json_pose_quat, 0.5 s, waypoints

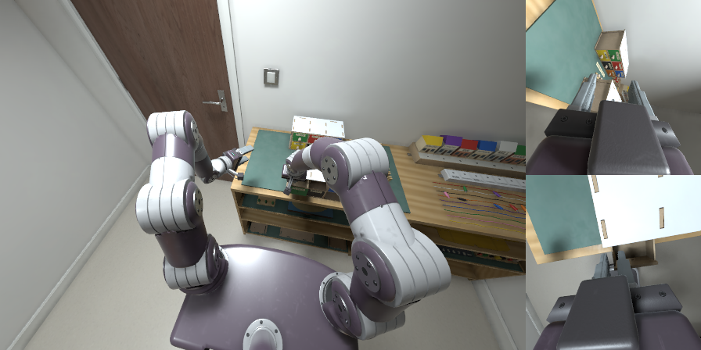R 489 -21 174, 34 0 -94, 0 -100 0, 18. L 540 196 242, 83 -46 -31, 14 -37 92, 60. Base. Camera 16 17 829, 58 12 -81, 20 -98 0
{"right": {"position": [0.489, -0.021, 0.174], "rotation": [0.001, 0.985, 0.000, 0.175], "gripper": 0.018}, "left": {"position": [0.540, 0.196, 0.242], "rotation": [0.462, 0.745, 0.317, 0.363], "gripper": 0.060}, "base": [0.000, 0.000, 0.000]}

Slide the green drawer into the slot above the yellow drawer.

{"right": {"position": [0.429, -0.061, 0.161], "rotation": [0.004, 0.985, -0.002, 0.175]}, "left": {"position": [0.539, 0.195, 0.243], "rotation": [0.463, 0.746, 0.314, 0.362]}}
